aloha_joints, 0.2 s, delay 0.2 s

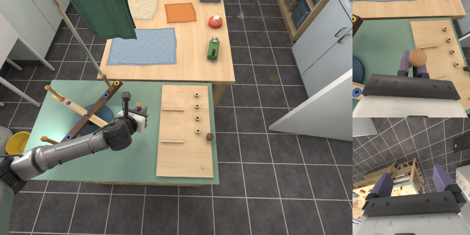R joints 125 24 61 122 -115 -84 129, 38 -607 479, 7 -12 -99, -97 20 -10, 94. L joints 41 46 -72 120 4 -60 -113, 508 150 146, 79 -23 -57, -28 -96 0, 13. Torso joints 752. Base. Head 2 66. Camera 219 2 738, 41 1 -91, 3 -100 0
[0.721, 0.809, -1.257, 2.102, 0.070, -1.042, -1.980, 0.14, 2.178, 0.427, 1.069, 2.128, -2.008, -1.470, 2.245, 1.00, 0.752, 0.000, 0.000, 0.000, 0.035, 1.152]

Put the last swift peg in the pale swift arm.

[0.606, 1.037, -1.212, 2.292, -0.013, -1.095, -1.845, 0.00, 2.178, 0.426, 1.068, 2.128, -2.008, -1.469, 2.245, 1.00, 0.752, 0.000, 0.000, 0.000, 0.034, 1.151]
